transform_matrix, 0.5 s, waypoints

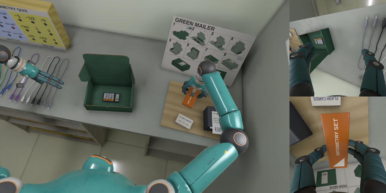R 533 -431 934, 0 1 -100, 46 89 1, 49, tips 0 -34 145, 12 32 147, -12 32 146. L 526 261 1023, -2 -44 -90, 30 85 -43, 125, tips 0 72 146, 12 -70 147, -12 -70 146. Base. Camera 84 -167 1855, 42 -2 -91, 1 -100 3
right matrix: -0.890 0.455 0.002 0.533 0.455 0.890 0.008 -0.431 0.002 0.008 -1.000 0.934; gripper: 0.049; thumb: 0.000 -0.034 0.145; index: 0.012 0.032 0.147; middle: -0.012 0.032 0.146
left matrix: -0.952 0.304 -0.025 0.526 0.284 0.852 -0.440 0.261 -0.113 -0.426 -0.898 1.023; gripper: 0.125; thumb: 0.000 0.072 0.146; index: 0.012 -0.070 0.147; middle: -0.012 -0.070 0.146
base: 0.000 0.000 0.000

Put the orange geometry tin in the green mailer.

right matrix: -0.829 0.560 0.003 0.523 0.560 0.828 0.017 -0.390 0.007 0.016 -1.000 0.979; gripper: 0.034; thumb: 0.000 -0.012 0.139; index: 0.012 0.014 0.142; middle: -0.012 0.013 0.142
left matrix: -0.952 0.305 -0.024 0.526 0.284 0.852 -0.440 0.261 -0.113 -0.426 -0.898 1.023; index: 0.012 -0.070 0.146; middle: -0.012 -0.071 0.146
